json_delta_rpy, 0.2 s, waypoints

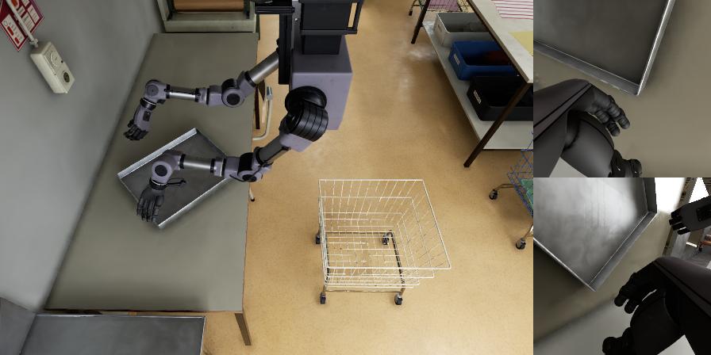R 755 -69 1051, 85 5 -53, -30 87 -39, 40, tips 15 19 125, 23 74 125, 5 74 125, -13 75 122, -34 75 109. L 595 321 977, 14 86 -49, -50 48 72, 39, tips 15 -20 125, 23 -74 125, 5 -74 125, -13 -75 122, -34 -75 109. Base. Camera 128 940 2083, 3 -60 -80, -100 -3 -2

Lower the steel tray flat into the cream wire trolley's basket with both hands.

{"right": {"position": {"x": -25.2, "y": -20.6, "z": -31.5}, "rotation": {"roll": -5.4, "pitch": 7.3, "yaw": 0.4}, "thumb": {"thumb_x": 0.2, "thumb_y": -0.2, "thumb_z": -0.3}, "index": {"index_x": -0.1, "index_y": 0.0, "index_z": 0.0}, "ring": {"ring_x": -0.3, "ring_y": -0.2, "ring_z": 0.0}, "little": {"little_x": -0.4, "little_y": -0.1, "little_z": 0.0}}, "left": {"position": {"x": -8.5, "y": -21.6, "z": -12.1}, "rotation": {"roll": -8.3, "pitch": 2.1, "yaw": 4.3}, "thumb": {"thumb_x": 0.2, "thumb_y": 0.1, "thumb_z": 0.1}, "index": {"index_x": -0.1, "index_y": 0.0, "index_z": 0.0}, "middle": {"middle_x": 0.0, "middle_y": 0.4, "middle_z": -0.1}, "ring": {"ring_x": -0.3, "ring_y": 0.2, "ring_z": 0.0}, "little": {"little_x": -0.4, "little_y": 0.1, "little_z": 0.0}}, "base": {"forward": -0.1, "left": -0.1, "turn_left": 0.0}}
